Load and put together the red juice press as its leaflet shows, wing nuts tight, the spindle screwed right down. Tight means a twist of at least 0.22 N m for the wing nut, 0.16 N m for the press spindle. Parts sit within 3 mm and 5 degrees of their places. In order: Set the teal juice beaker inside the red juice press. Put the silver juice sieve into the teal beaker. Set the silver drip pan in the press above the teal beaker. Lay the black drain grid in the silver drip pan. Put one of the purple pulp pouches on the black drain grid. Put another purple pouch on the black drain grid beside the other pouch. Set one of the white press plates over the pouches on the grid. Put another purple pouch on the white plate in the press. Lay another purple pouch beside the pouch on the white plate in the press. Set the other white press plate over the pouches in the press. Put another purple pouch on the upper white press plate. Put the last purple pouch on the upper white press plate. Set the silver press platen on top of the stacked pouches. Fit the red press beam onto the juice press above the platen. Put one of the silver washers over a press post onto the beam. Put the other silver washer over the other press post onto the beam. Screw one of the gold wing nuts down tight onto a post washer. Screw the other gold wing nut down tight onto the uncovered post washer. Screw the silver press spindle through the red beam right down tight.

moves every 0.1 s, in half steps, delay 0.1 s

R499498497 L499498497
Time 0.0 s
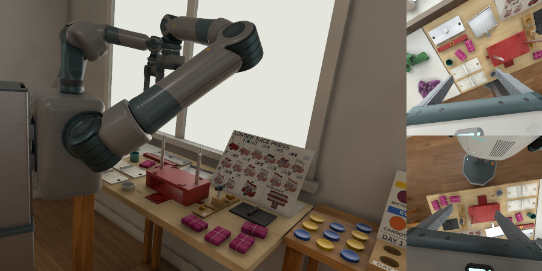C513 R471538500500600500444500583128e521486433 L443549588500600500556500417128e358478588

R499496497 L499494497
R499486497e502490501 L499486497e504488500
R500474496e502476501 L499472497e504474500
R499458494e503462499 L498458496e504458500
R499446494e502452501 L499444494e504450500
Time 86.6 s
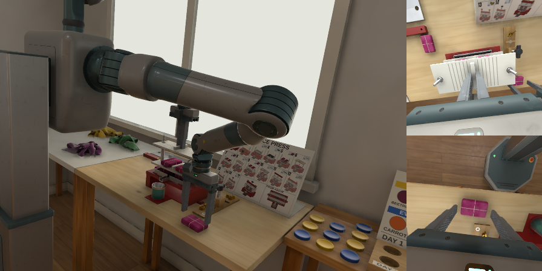C513 R508631476500600500426500567102e541522410 L486591543500600500577500437012e425520603

R497538498e503524511 L498576499e499544494
R497540498 L497560498
R496528500 L497536498
R497514501
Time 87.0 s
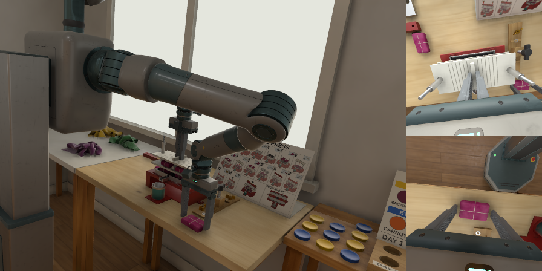C513 R508637476500600500426500567102e542525412 L486601543500600500577500437012e425526602

hold
R497500501501500498480 L496498500500500500515
hold
L497498501
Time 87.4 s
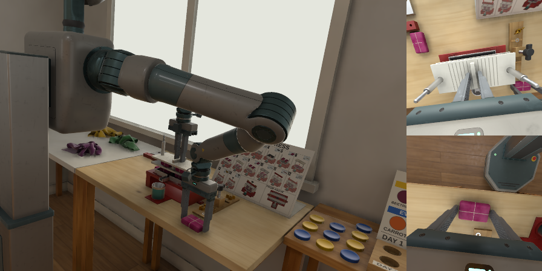C513 R508638476500600500426500567087e542526413 L486603543500600500577500437027e425527602

hold
hold
hold
R498476499500500500497 L496478500
R498454499500502500497 L496462500
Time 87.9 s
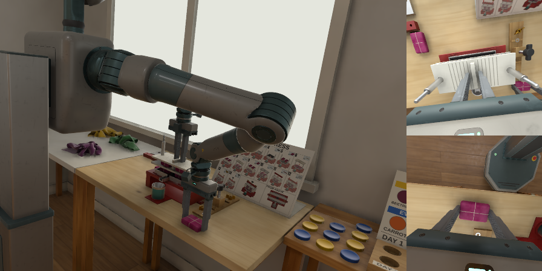C513 R508638476500600500426500567084e542526413 L486603543500600500577500437027e425527602

R501434503500510500500 L494456506501506498500
R501422510500520500500 L489464514500514500500
R508410521500534500500 L479466538500526500500
R514398535500542500500 L467466564500536500500
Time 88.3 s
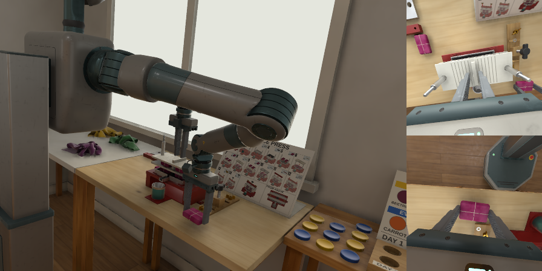C513 R509629477500600500429500570084e541523409 L485597544500600500576500434027e424523603

R518390547500548500500 L459466585500544500500
R516384554500550500500 L454472589500548500509
R514384558500550500500e516462536 L455482588500550500500
R509382562500550500500e519462545 L458492582500550500500
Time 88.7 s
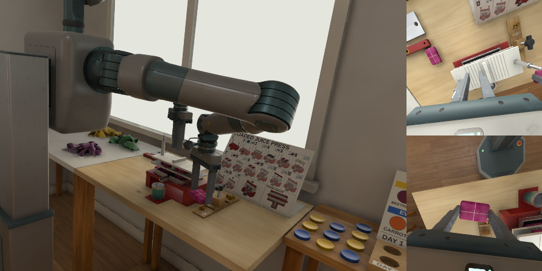C513 R512610485500600500452500588084e542517410 L479592558500600500556500417036e413519614

R500382564500550500500e524460557 L462502580500550500500
R489382566500550500500e523460569 L464510577500550500500
R475384571500550500500e525456589 L466518573500550500500
R460390579500550500500e526450606 L465522572500550500500
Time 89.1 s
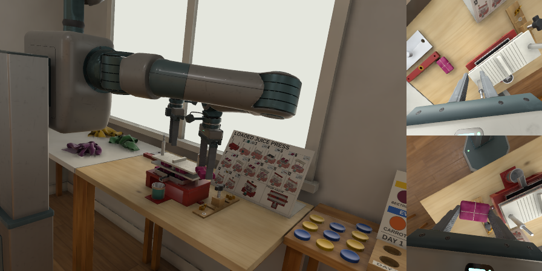C513 R513593494500600500476500597084e544512417 L474592569500600500533500406036e405518619

R445404588500552500500 L465526572500550500500
R434420598500552500500 L462526573500550500500
R428446608500550500500 L463530576500550500500e445504525
R427474615500550500500 L460534579500550500500e443504524
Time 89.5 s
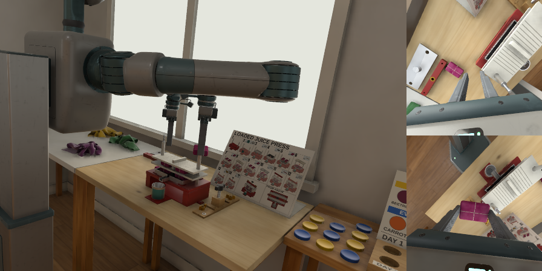C513 R506577508500600500505500600084e549504436 L469596582500600499505499400036e395520624

R436512611500550500500 L457542584503550499500e442514521
R449544600500552500500 L455550588503550499500e438520520
R470574583502552501500 L452562593501550498500
R486592564502550501500 L451574594500550500500
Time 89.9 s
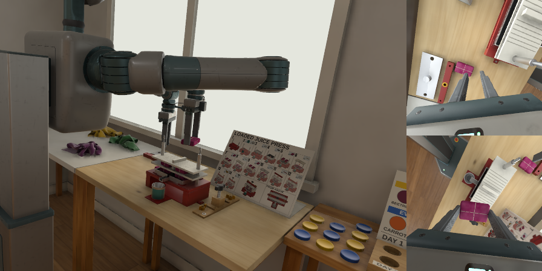C513 R495576526501600499533501594084e549501462 L463603595500600500477500403036e385522628

R500588542502546501500e494554543 L454582589500550500500
R505574526503540499500e497544524 L460586576502550501500e462538505
R504556512503528499500e500534512 L472580553503546499500
R502542504 L483570532501538498500
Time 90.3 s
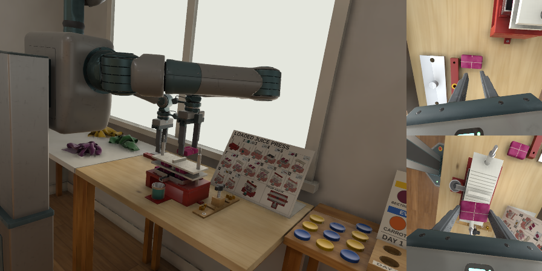C513 R494592536500600499559501580084e548510473 L455618612499600499447499415036e374529630

R501528498 L489564514501526498500
R499514497500502500500 L494556506
L497540501
hold
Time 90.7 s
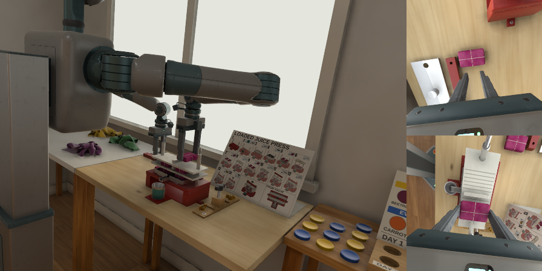C513 R495596536500600500563500578084e548512473 L453627614500600499436499423036e374533629

R498498499
hold
hold
hold
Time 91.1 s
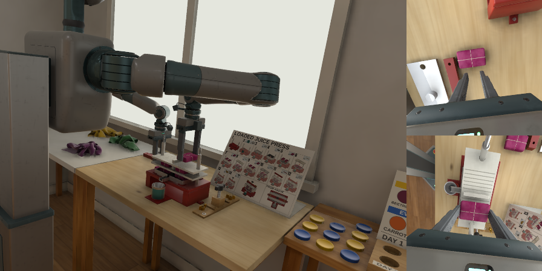C513 R495597536500600500563500578084e548512473 L453630615500600500436500424036e374534629

hold
L501498498
R499498497
hold
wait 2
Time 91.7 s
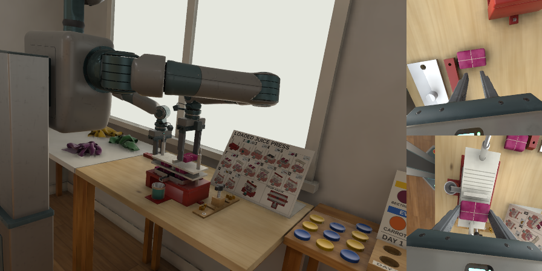C513 R495597536500600500563500578084e548512473 L454630614500600500436500424036e374535629

hold
R497510498 L498512499
R497522498 L501526498
R497530498 L502538497500502500500
R498528499502502501509 L506540494
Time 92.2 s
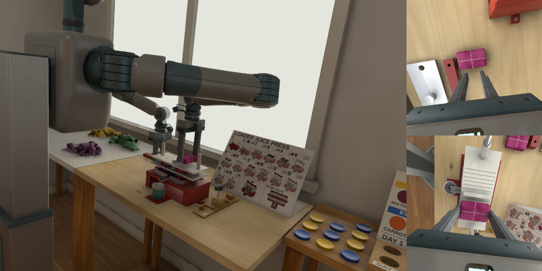C513 R495599536500600500563500578084e548514473 L454633614500600500436500424036e375536629

R498518499 L512530489
L519516481
L526502476
L529498473500500500500
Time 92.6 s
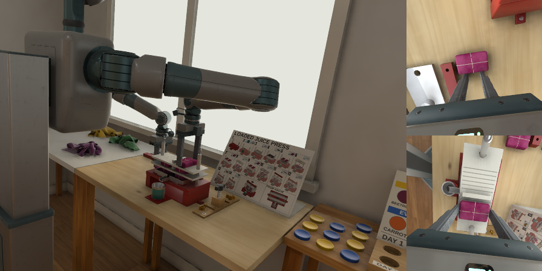C513 R495602536499600500564500577093e548516472 L456638613500600500435500424036e377539627

L527498475
L525496475
L515486483
L505472492e511482502
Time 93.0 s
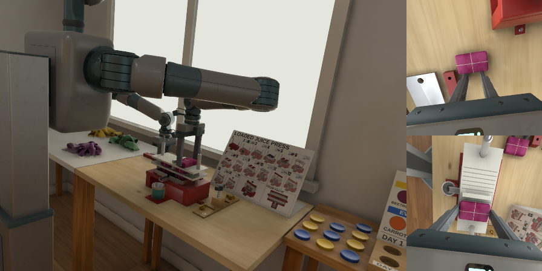C513 R495602536499600500564500577093e548516472 L461637609499600500435500424036e382540625

L503458495
L507456493500500500540
L519468481500500500540
L533482469500500500540
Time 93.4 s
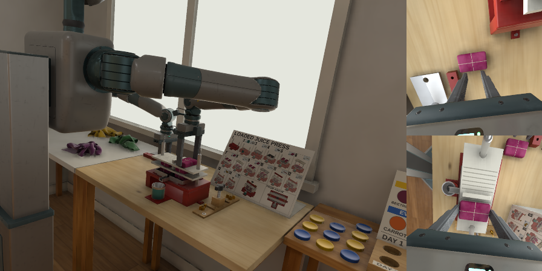C513 R495602536499600500564500577093e548516472 L462632608500600500435500424056e383537626

L538492465500500500531
L537496467
L524496477
hold
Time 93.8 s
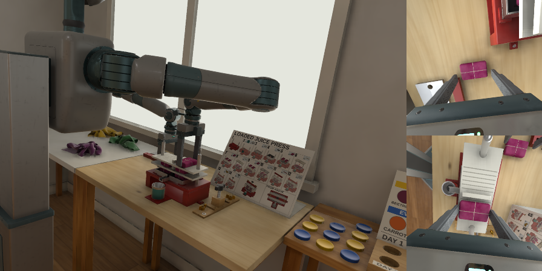C513 R495602536499600500564500577093e548516472 L468630602499600500435499424102e389537624

hold
hold
L498498499
hold
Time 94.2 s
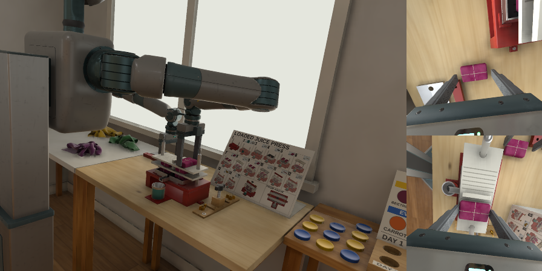C513 R495602536499600500564500577093e548516472 L469630602500600500435500424102e391537623

L498506499
L498522499
L497534501
L497542501
L496538500
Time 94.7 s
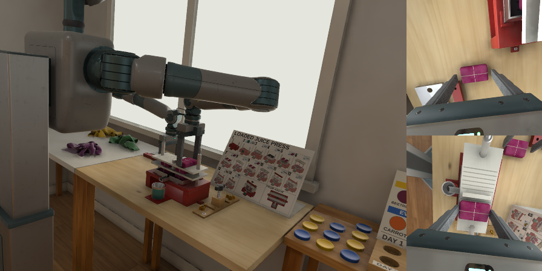C513 R495602536499600500564500577093e548516472 L469633601500600500435499424102e391539622

hold
hold
hold
L498500499501500498479
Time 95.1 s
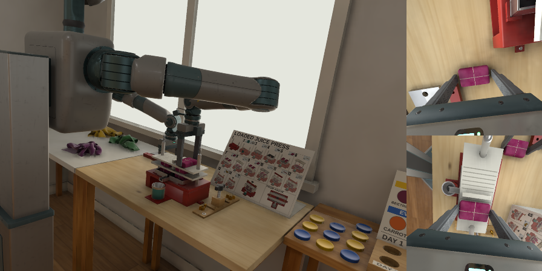C513 R495602536499600500564500577093e548516472 L469638602499600500435499424102e391542621

hold
hold
L497498501
hold
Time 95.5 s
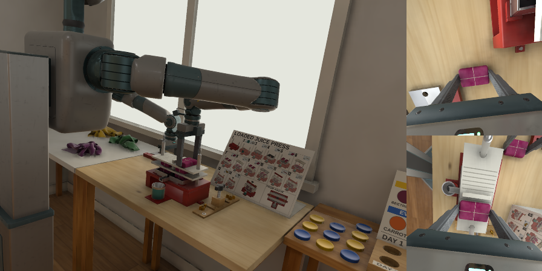C513 R495602536499600500564500577093e548516472 L469638601500600500435500424085e391542621

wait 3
L497498501
hold
hold
R498478499 L497478501
R499460497 L498454499e502470508
R506452490 L507420488
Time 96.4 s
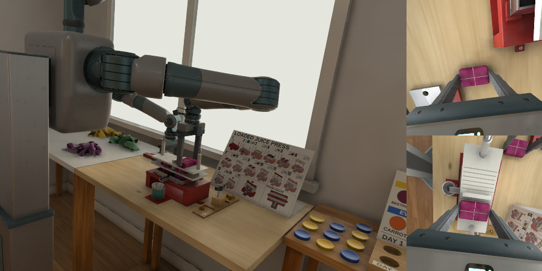C513 R495601536499600500564500577093e548516472 L469637602500600500435500424084e391541621

R519456474 L518396476
R540466447e511476429 L534386457
R561480420498502499460e512482390 L545384443e530460493
R573504402500502500460e508496366 L551386433e561442481
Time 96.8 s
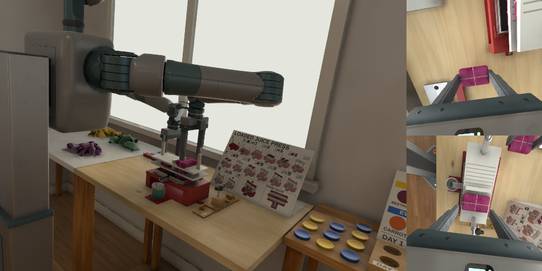C513 R499594531500600500564500577093e549512466 L473621598501600500435500424084e393533623

R575532394500504500460 L554390425499500502500e567442476
R568558394500504500464 L549394417499498502500e573436470
R557578397498504499500 L539400407e564444469
R541588396499504497500 L525408398
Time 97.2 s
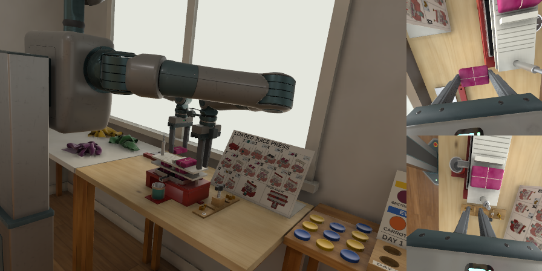C513 R511600514499600500565500576024e550512443 L482603585500600500435500424084e403523620

R527594399499504497500 L512416390
R515606415 L496434382500498500500
R508616437 L478454376
R503608464 L464488384
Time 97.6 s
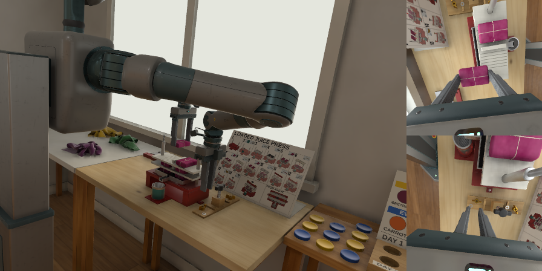C513 R516616499500600500567500575024e547519426 L484590567500600500436500423084e412516614

R501586484 L454518399
R498554496e502518515 L461540434e516526486
L474546463
L488534485
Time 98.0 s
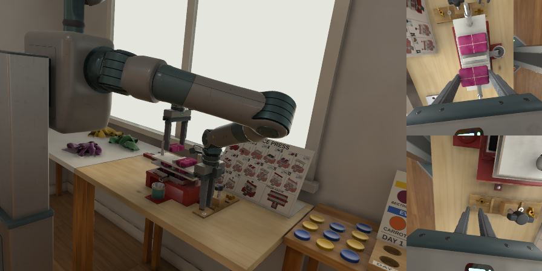C513 R517631496500600500567500575024e546525425 L477594551500600500436500423084e417518610

hold
L497506498
hold
hold
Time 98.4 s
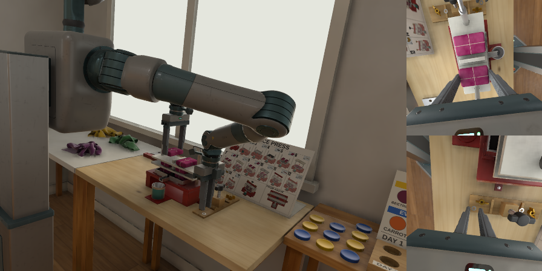C513 R517631495500600500567500575024e546525426 L477597551500600500436500423084e417519610

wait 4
R497496501
hold
hold
R496498500
hold
hold
L497508498499498497500
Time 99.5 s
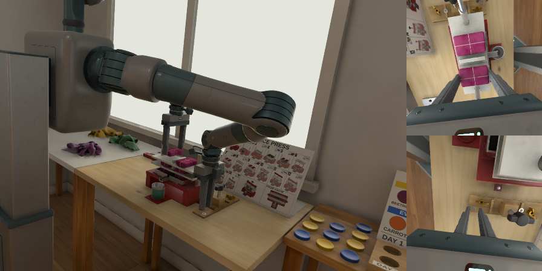C513 R517631496500600500567500575024e546525426 L477597551500600500436500423084e417519610

L497520498
L497528498
L496528500500500500509
hold
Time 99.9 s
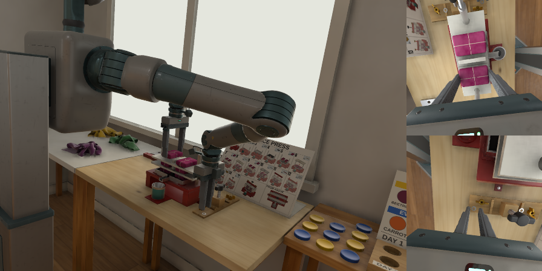C513 R517631496500600500567500575024e546525426 L477600551501600500437500422084e417521610

hold
L498502499
hold
hold
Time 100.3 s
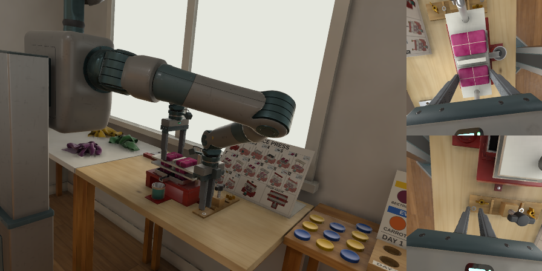C513 R517631496500600500567500575024e546525426 L477602550500600500437500422093e417523610

hold
L496478500
L497460501
L504450509
L509456524
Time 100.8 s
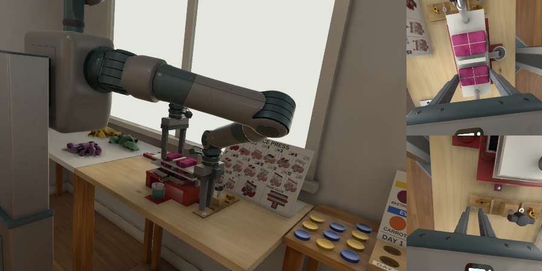C513 R517631496500600500567500575024e546525426 L477599551500600500437500423093e417520610

L521466558
L527476590
L524490616e464486527
L515504632500500500461
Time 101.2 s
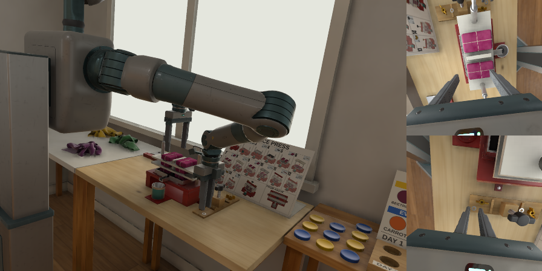C513 R517631495500600500567500575024e546525426 L480594558500600500437500423093e415518612

L503518639
L494528640
L486534637
L481536637
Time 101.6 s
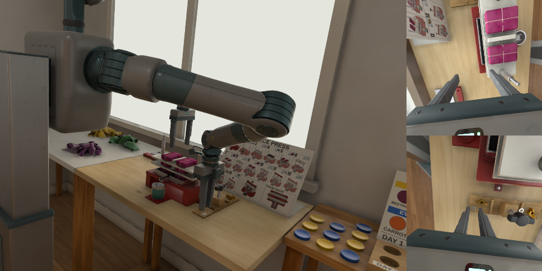C513 R517631496500600500567500575024e546525426 L482596583500600499437499423093e404519619

L480536636
L478536637
L476534638e461512518
L472532636
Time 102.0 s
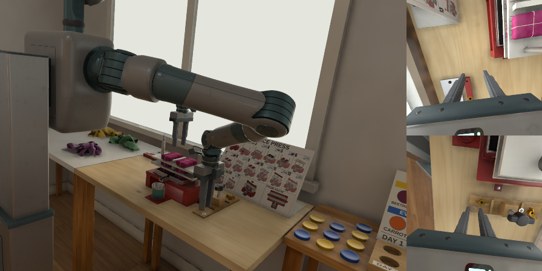C513 R517631496500600500567500575024e546525425 L480602603500600499437499423054e398522622

L470532636
L467536633
L464546631
L463552628
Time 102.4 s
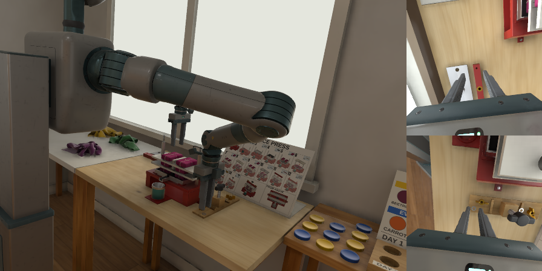C513 R517631496500600500567500575024e546525425 L476608625500600499437499423054e392524625

L463558625
L464558619
L468552600e516532486
L474546576e518526486
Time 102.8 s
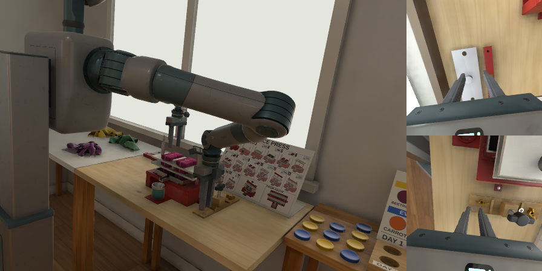C513 R517631496500600500567500575024e546525425 L471617646500600499437499423054e390530625

L484544544
L492546521
L497532505
hold
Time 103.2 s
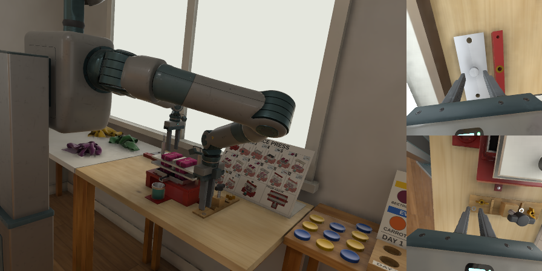C513 R517631496500600500567500575024e546525425 L468626656500600499437499423054e393535622

hold
hold
hold
hold
hold
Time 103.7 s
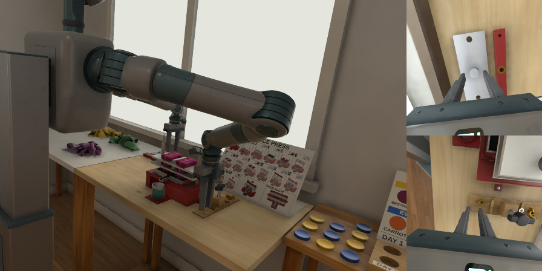C513 R517631496500600500567500575024e546525425 L468628656500600499437500423054e393536622

hold
L497498498
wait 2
L497514498
L497530498
L497542498
L497544498
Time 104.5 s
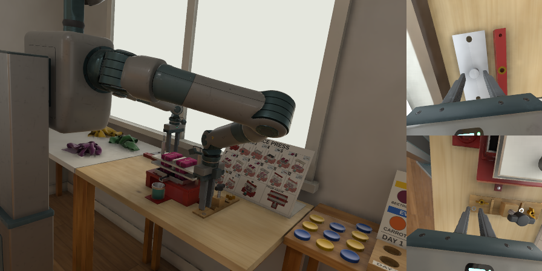C513 R517631496500600500567500575024e546525425 L468630656500600499437500422054e393537622

L497532498
hold
hold
L497500498501500498460
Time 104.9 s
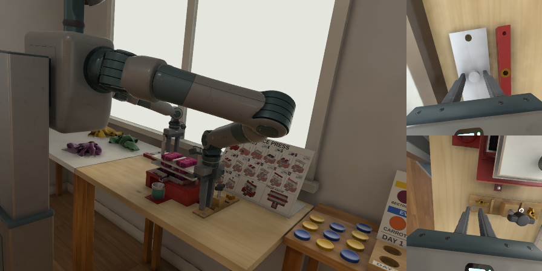C513 R517631496500600500567500575024e546525425 L468636656500600499437499423054e395541620

L497498498501500498460
L497498498500500500460
L496498500500498500490
L496498500500498500490
L496498500500498500490
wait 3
